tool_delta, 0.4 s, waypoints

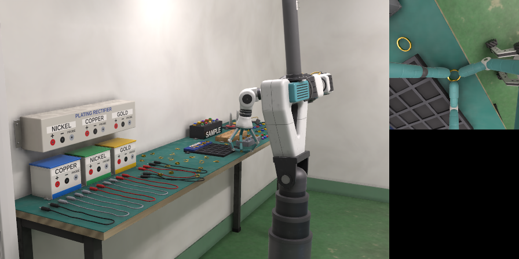R 228 562 2165, -8 100 4, 2 4 -100, 17, tips 0 -14 166, 13 7 166, -13 7 166. Base. Camera 542, 0 19 98, 100 0 0

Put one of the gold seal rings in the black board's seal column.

R496497487500500500484t500502499i496498499m503499499 B500500500
